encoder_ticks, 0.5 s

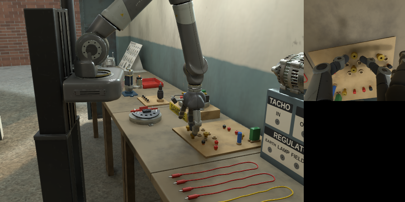R joints -6 39 6 126 -20 18 -75, 468 87 860, 0 0 -100, -10 99 0, 31, tips 0 -28 176, 30 124 157, 0 26 178, -30 124 157. Torso joints 844. Base. Camera 256 -1108 1353, 2 96 -29, 100 -3 -1
1979,2494,2121,3479,1826,2253,1197,31,0,-28,176,30,124,157,0,26,178,-30,124,157,844,0,0,2048

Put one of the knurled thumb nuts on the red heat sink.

1966,2526,2109,3472,1827,2221,1214,22,0,-24,176,30,124,157,0,22,178,-30,124,157,844,0,0,2048
